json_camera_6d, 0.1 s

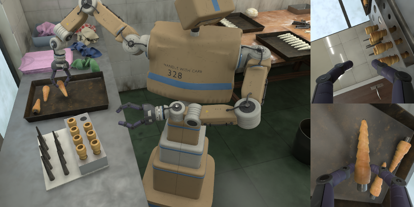R -535 -107 1339, -12 89 44, -80 17 -57, 26, tips 0 -21 146, 0 22 146. L -144 56 978, -99 9 5, 11 92 38, 38, tips 0 27 146, 0 -27 147. Base. Camera 863, 0 -77 -63
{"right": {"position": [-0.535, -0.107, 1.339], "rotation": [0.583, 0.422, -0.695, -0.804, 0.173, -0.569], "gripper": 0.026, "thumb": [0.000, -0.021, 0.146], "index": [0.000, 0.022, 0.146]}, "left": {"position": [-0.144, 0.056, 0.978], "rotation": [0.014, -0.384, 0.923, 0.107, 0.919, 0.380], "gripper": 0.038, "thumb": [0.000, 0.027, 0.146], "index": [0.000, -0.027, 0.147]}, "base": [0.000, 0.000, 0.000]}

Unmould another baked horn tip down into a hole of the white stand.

{"right": {"position": [-0.505, -0.090, 1.293], "rotation": [0.757, 0.292, -0.584, -0.651, 0.262, -0.712], "gripper": 0.011, "thumb": [0.000, -0.016, 0.144], "index": [0.000, 0.014, 0.144]}, "left": {"position": [-0.144, 0.056, 0.978], "rotation": [0.014, -0.384, 0.923, 0.108, 0.919, 0.380], "gripper": 0.038, "thumb": [0.000, 0.028, 0.146], "index": [0.000, -0.027, 0.147]}, "base": [0.000, 0.000, 0.000]}
